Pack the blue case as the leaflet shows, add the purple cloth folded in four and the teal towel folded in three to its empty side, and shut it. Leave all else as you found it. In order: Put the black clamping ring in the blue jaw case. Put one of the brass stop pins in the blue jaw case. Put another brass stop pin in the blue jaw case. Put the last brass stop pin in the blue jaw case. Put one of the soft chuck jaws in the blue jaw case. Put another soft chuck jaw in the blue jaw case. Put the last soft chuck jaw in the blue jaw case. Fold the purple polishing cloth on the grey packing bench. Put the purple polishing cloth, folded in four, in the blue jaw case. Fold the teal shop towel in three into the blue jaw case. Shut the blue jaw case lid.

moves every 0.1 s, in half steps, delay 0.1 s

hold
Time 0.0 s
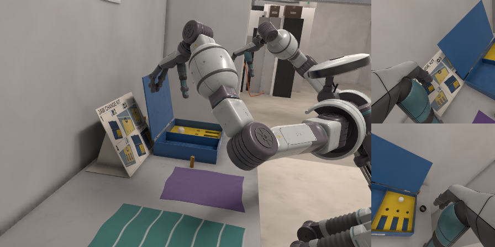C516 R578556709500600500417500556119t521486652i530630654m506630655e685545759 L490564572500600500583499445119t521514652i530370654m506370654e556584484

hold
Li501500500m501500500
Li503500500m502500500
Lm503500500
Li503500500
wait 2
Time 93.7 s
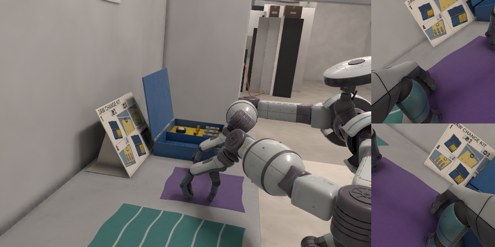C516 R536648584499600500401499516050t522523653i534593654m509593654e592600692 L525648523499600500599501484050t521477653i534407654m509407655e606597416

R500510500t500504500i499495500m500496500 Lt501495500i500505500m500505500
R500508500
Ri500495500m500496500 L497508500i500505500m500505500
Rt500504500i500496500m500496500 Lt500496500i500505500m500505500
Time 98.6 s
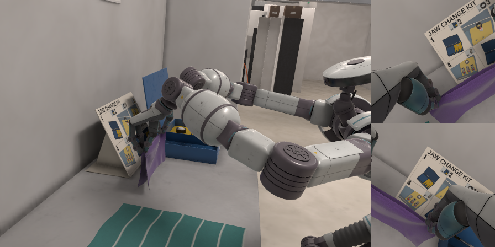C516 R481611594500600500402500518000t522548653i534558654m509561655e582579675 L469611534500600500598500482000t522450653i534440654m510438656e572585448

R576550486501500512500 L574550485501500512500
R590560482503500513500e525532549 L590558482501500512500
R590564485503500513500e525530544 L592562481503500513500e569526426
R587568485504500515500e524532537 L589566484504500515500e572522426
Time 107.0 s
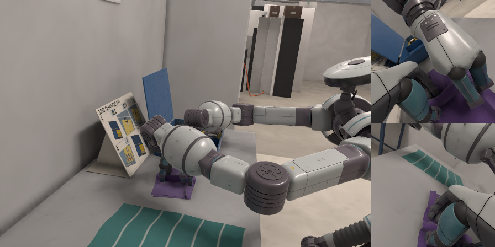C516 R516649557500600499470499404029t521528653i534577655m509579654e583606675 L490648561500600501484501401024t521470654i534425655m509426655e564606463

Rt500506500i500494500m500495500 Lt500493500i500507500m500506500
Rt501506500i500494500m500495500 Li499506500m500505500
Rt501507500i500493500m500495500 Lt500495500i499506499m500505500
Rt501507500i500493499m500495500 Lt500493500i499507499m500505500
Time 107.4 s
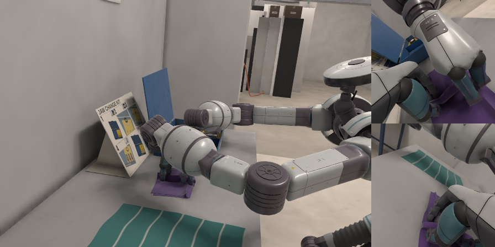C516 R516648557500600499470499404019t521533654i534571655m509573654e583606675 L490648561500600501484501401010t522463654i534433655m509433655e564606463

Rt501504500i499491499m500495500 Lt499493499m500505500
Rt501501500i499498499m500495500 Lt499493500m500504500
Rm500494500 Lt500495499m499502499
Rm500494499 Lt500488497i499505498m499505497
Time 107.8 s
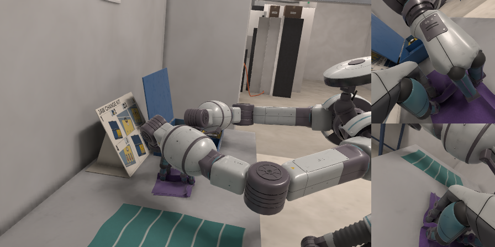C516 R516648557500600499470499404011t520536654i534566656m509568655e583606675 L490648561500600501484501401001t522460654i534438655m510437655e564606463

Rt501504499i500497499m500496499 Lt501483495i498508497m499508496
R498508501t501510498i499494498m499497498 L497508500t501481494i498508497
R498498501t502515497i498492498m499495497 L497500500m499508496
R498488501t502519495i498491497m499494496 L497488500
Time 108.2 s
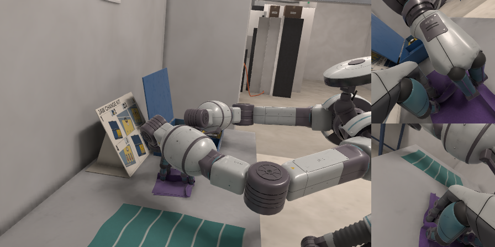C516 R515648557499600499471499404009t520536654i534566655m510565655e583606675 L490648561500600501484500401000t522459654i534439654m510438655e564606463

R498474501i498490497m499494497 L498474501
R501464502 L500462500
R503452500 L501452502
R503448500i498493497m499493497e494468499 L500448500e495472504
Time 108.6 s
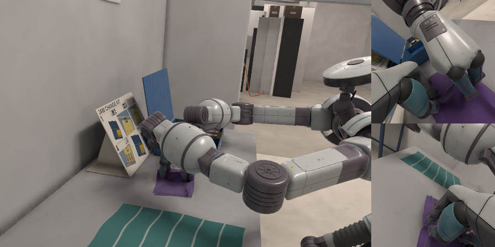C516 R515644557500600499470499404000t519543652i534563655m509564654e583605675 L490644561500600501484501401000t522459654i534439654m510438655e564605463

R502454499 L500454500e494470502
R500468500 L499468498
R500484500t504513497 L500486500
hold
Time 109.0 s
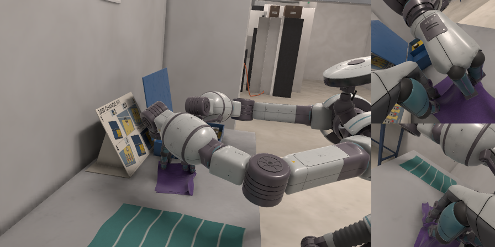C516 R515635557500600499471499404000t519543652i534562654m509564654e582599675 L490635561500600501484501401000t522459654i534439654m510439655e563600463

R500502500
hold
Rt504513496
Ri498492497
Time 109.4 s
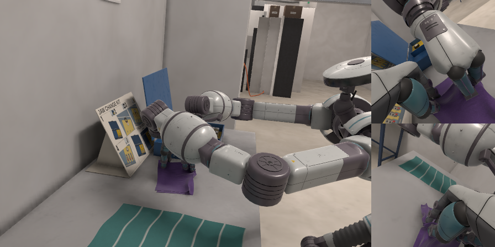C516 R515635557500600499470499404000t519543653i534562654m509564654e582599675 L490634561500600501484501401000t522459654i534439654m510439655e563600463

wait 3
R501484507 L501484507
R502464516 L502464516
R503438530 L503440530
R506428546e513460530 L506428546
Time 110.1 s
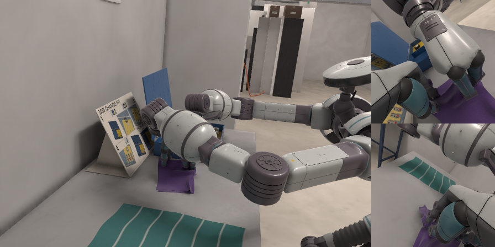C516 R515632558500600499470499404000t519543653i535562654m509564654e582598676 L490631562500600501484501401000t522459654i534439654m510439655e563598464

R506428569496500501500 L507428571496502501500
R508440591491502502500 L510440591491502502500e468456573
R510460607490502503500 L511460608488502501500e469456583
R509472612490502503500 L512472615488502501500e469458593
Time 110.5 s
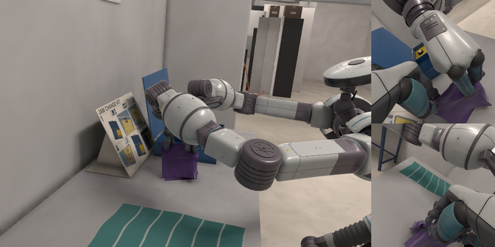C516 R517618571499600496470496405000t519543653i535562654m509564654e587593685 L491618575500600499484499401000t522459654i534439654m510439655e558591474

R512484610490502503500 L512484613488502501500e474468594
R513488607491502502500i497493498 L514488609491502502500e479474593
R514494606493500501500 L516494604494502502500e484482586
R515498603 L517498603e487484581
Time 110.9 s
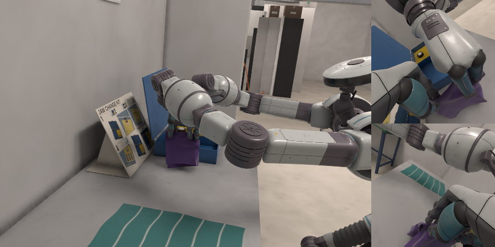C516 R519614593496599489469488406000t519543653i535562655m509564654e600596701 L494613597499600491482491402000t522459654i534439654m510438655e553584493

R516506602497500500500t503514496m500492497 L519506602497500502500
R518510600497500500500 L518508600497500502500
R518518598497500500500i498493497e561514549 L519518595
R516528592t503515496e556512542 L516528592
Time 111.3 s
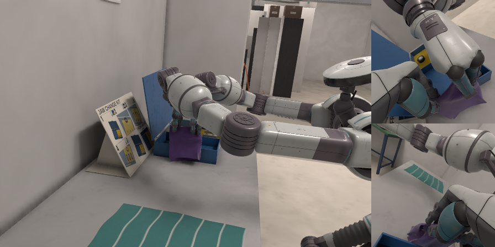C516 R522614613495599486469485406000t520543653i534561655m510563655e612599713 L497614618498599488482488402000t522459654i534439654m510439655e551582510

R513536584m498492496e555514538 L515538584
R513546579e552520533 L515544580500500500500
R512546577e549516530 L512546574
R513550571503500498500 L514548573503500500500
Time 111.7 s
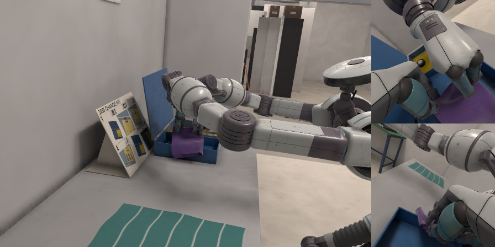C516 R525621631495599486469485406000t520543653i534561655m509563655e623602721 L500621635498599487482487402000t522459654i534439654m510439655e551584525

R512546567504500499500 L513548566506500501500
R511550560506500498500 L511548560506500501500
R508548552509500498500 L508548549507500499500e505526532
R505548542510500497500 L507548545510500500500e503526523
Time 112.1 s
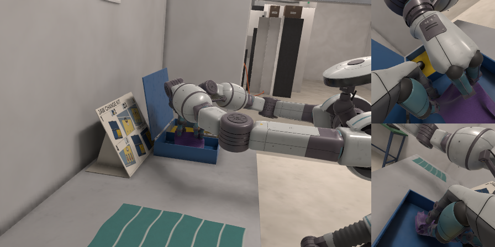C516 R528631645496599488469487406000t519543653i534561654m509563655e632605725 L503630649498599489482489402000t522459654i534439654m510439655e552589535

R504546535510500497500 L505546532512500499500
R504544525509500495500 L505544526512500499500
R504538518512500496500 L504538518512500499500
R501530512510500497500 L501530512512500499500
